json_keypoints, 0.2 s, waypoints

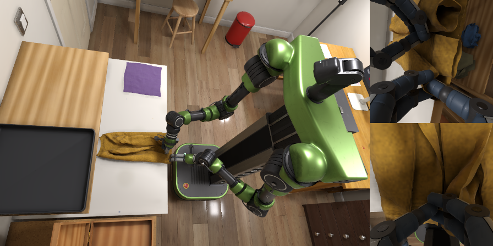R 426 -4 838, 6 7 -100, 1 -100 -7, 0, tips 0 -1 141, 12 4 145, -12 4 145. L 385 53 825, 85 -14 -50, -51 -8 -85, 0, tips 0 3 141, 12 -5 144, -12 -4 144. Base. Camera 629 365 2041, -24 -40 -89, -97 3 25
{"right": {"points": [418.5, -12.6, 957.5, 426.1, 5.8, 838.8, 426.3, -14.1, 837.4], "thumb": [0.0, -0.9, 141.3], "index": [11.5, 3.7, 145.2], "middle": [-11.5, 3.8, 145.3]}, "left": {"points": [282.0, 69.3, 885.6, 379.4, 52.1, 816.9, 389.7, 53.8, 834.0], "thumb": [0.0, 2.9, 141.0], "index": [11.5, -5.2, 144.1], "middle": [-11.5, -3.5, 143.7]}, "base": [0.0, 0.0, 0.000]}

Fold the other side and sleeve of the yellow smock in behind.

{"right": {"points": [418.0, -29.9, 951.9, 425.8, -11.3, 833.2, 426.0, -31.3, 831.8], "thumb": [0.0, 20.3, 126.3], "index": [11.5, -14.8, 134.1], "middle": [-11.5, -15.4, 134.2]}, "left": {"points": [281.8, 69.1, 885.7, 379.2, 51.8, 817.0, 389.5, 53.5, 834.1], "thumb": [0.0, -15.7, 129.8], "index": [11.5, 11.1, 135.5], "middle": [-11.5, 12.1, 135.2]}, "base": [0.1, 0.0, 0.000]}
